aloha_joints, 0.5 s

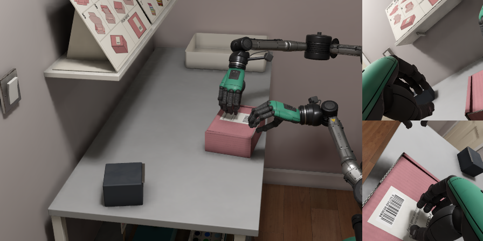R joints 96 30 -73 70 104 -73 -44, 619 -60 907, 1 0 -100, 17 99 0, 29, tips 15 25 125, 21 69 126, 4 69 125, -12 70 121, -27 72 109. L joints 51 47 -56 138 -21 -83 71, 542 124 943, 74 7 -67, -67 -6 -74, 20, tips 15 -29 125, 21 -64 125, 5 -64 125, -13 -64 121, -28 -67 109. Torso joints 162. Base. Camera 498 1596 1706, 17 -88 -45, -98 -18 -2
[0.887, 0.822, -0.972, 2.404, -0.375, -1.442, 1.243, 0.21, 0.015, -0.029, 0.125, 0.021, -0.064, 0.125, 0.005, -0.064, 0.125, -0.013, -0.064, 0.121, -0.028, -0.067, 0.109, 1.679, 0.522, -1.266, 1.220, 1.819, -1.274, -0.768, 0.30, 0.015, 0.025, 0.125, 0.021, 0.069, 0.126, 0.004, 0.069, 0.125, -0.012, 0.070, 0.121, -0.027, 0.072, 0.109, 0.162, 0.000, 0.000, 0.000]

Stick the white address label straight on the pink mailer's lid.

[0.885, 0.822, -0.973, 2.397, -0.375, -1.437, 1.246, 0.22, 0.015, -0.029, 0.125, 0.021, -0.064, 0.125, 0.005, -0.064, 0.125, -0.013, -0.064, 0.122, -0.028, -0.067, 0.109, 1.657, 0.421, -1.258, 1.002, 1.816, -1.283, -0.903, 0.30, 0.015, 0.025, 0.125, 0.021, 0.068, 0.126, 0.004, 0.068, 0.125, -0.012, 0.069, 0.121, -0.028, 0.072, 0.110, 0.163, 0.000, 0.000, 0.000]
